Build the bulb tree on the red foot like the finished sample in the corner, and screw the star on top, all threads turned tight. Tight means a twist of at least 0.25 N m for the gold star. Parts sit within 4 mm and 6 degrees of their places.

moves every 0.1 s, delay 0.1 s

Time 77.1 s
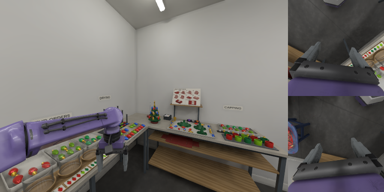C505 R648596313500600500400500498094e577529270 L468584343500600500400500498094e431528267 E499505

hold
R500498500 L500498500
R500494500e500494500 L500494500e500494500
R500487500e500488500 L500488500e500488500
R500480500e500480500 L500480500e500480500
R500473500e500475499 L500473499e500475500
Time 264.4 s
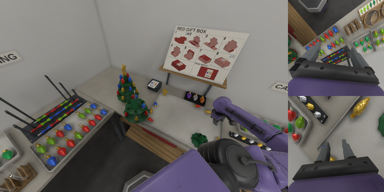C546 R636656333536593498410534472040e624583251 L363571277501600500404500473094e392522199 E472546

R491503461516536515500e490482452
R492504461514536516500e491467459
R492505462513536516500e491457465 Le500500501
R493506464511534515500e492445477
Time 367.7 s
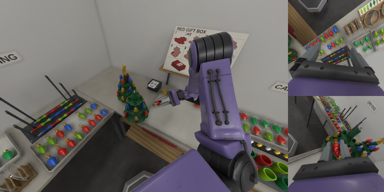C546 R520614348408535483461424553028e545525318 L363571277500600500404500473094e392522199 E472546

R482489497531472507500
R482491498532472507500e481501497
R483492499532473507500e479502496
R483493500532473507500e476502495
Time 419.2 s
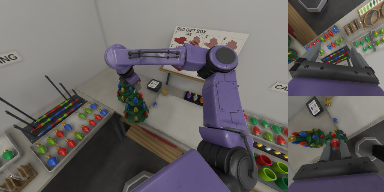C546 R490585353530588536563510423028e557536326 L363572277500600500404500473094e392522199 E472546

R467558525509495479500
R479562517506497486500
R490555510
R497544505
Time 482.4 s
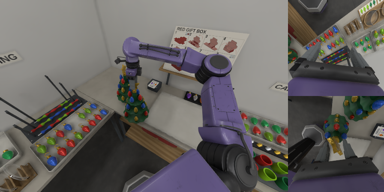C546 R486592363497600500510500600033e564545330 L363571277501600500404501473094e392522199 E472546

hold
hold
R501500501
hold
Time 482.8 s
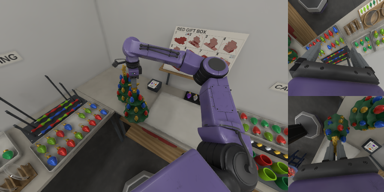C546 R486592363497600499480500598012e564548331 L363571277501600500404501473094e392522199 E472546

hold
hold
hold
hold
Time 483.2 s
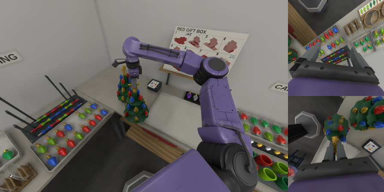C546 R486592363497600499480500598012e564548331 L363571277501600500404501473094e392522199 E472546

R501501500
R500503499
R500505499500509500500
R500507499500530500500
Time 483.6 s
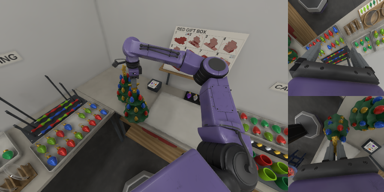C546 R486592363497600499480500598012e564548331 L363571277501600500404501473094e392522199 E472546

R500508500499552500500
R500507500499568500500
R500506500499576500500
R500506500499579500500
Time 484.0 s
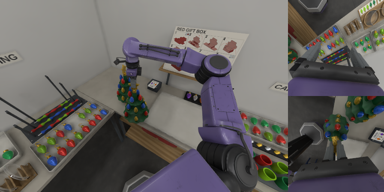C546 R486592364497600501520500598012e564544329 L363572277501600500404501473094e392522199 E472546

R500506500499580500500
R500506500499580500500
R501506500499580500500
R501507500500580500500
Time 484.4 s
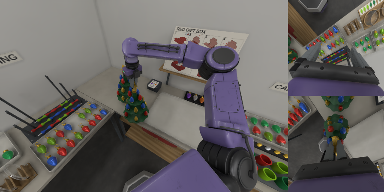C546 R486592364499600503590500544012e561534324 L363571277500600500404500473094e392522199 E472546

R501507500500580500500
R501506500500580500500
R501506500499580500500
R501506500499581500500
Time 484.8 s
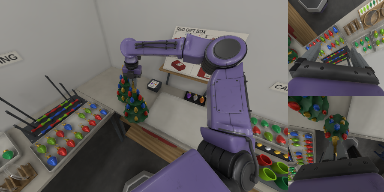C546 R486592364501600503593500464012e556526319 L363571277500600500404500473094e392522199 E472546

R501506499499581500500
R500506499499581500500
R500506499499580500500
R500506500500580500500
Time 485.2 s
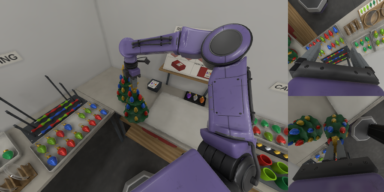C546 R486592363503600501536500407012e549519313 L363571277500600500404500473094e392522199 E472546

R500506500500580500500
R500506500500581500500
R500506500500581500500
R500506500500581500500
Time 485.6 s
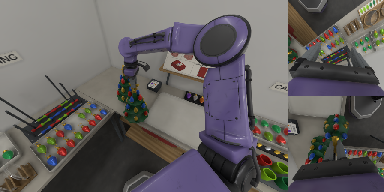C546 R486592363503600499456500410012e541515306 L363571277500600500404500473094e392522199 E472546

R500505500500580500500
R500505500499580500500
R500505500499580500500
R500506500499580500500
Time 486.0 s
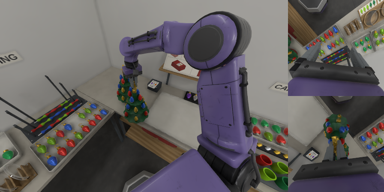C546 R486592363501600497404500472012e533513300 L363571277500600500404500473094e392522199 E472546

R500506500499580500500
R500506501499580500500
R500505501499572500500
R500505501499551500500
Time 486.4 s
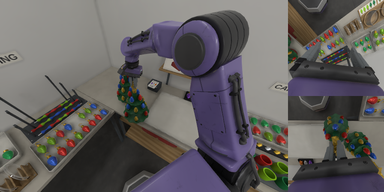C546 R486593363498600498414500551012e526513295 L363571277500600500404501473094e392522199 E472546

hold
hold
hold
hold
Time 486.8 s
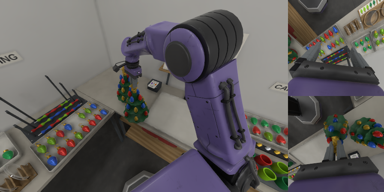C546 R486593363498600498435500576012e524513293 L363571277501600500404501473094e392522199 E472546

hold
R501501501500501500518
R501500501500497500540
R501500501500478500540
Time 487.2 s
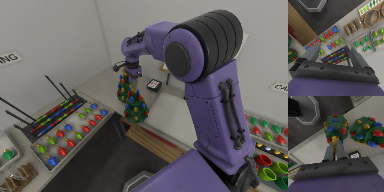C546 R486593363498600498436500577016e524513293 L363571277501600500404501473094e392522199 E472546

R501498500500455500537
R501499500500436500500
R501499500500426500500
R501500500500423500500
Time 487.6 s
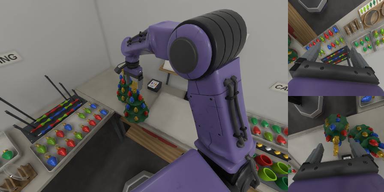C546 R486593363499600497409500542084e529513296 L363571277501600500404501473094e392522199 E472546

R501500501500421500500
R500500500500421500500
R501499500500421500500
R501499500500421500500
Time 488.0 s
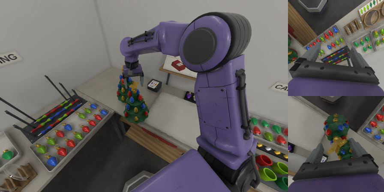C546 R486593363501600497408500461084e536513302 L363571277501600500404501473094e392522199 E472546

R501500500500421500500
R500500501500421500500
R500500501500421500500
R500500501500421500500e527514522
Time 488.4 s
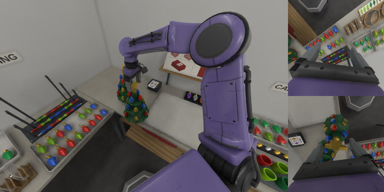C546 R487593363503600499467500406084e543516307 L363571277501600500404501473094e392522199 E472546

R500500500500421500500
R500500501500420500500
R500500501500421500500
R500500501500421500500
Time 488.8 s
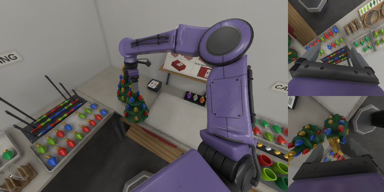C546 R487593363503600501548500412084e551521314 L363571277501600500404501473094e392522199 E472546

R500500500500421500500
R499500500500421500500e522524520
R500499500500421501500
R500500501500421501500
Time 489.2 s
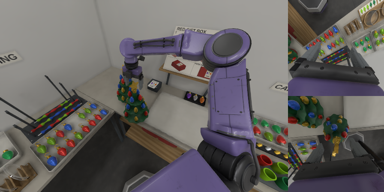C546 R486593363502600503594499467084e556525318 L363571277501600500404501473094e392522199 E472546

R500500501500421501500
R500500500501420500500
R499500500501420500500
R499500499501421500500e509526514
